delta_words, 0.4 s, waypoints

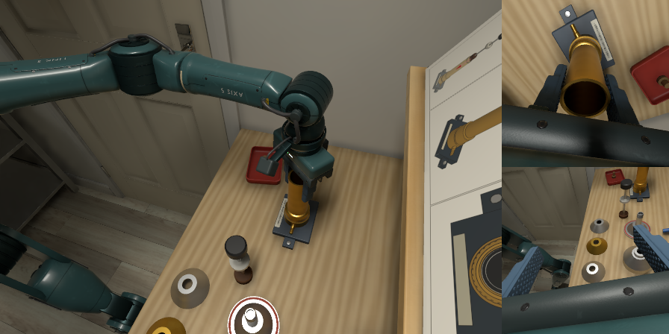R -235 310 -110, 10 41 91, 99 -3 -9, 110. L 61 459 330, 0 100 0, -51 0 86, 45. Base. Camera 591, -6 77 64, 100 7 0

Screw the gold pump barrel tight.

R right 0 L left 1 up 1 away 1 cw 1 open 15 B500500500
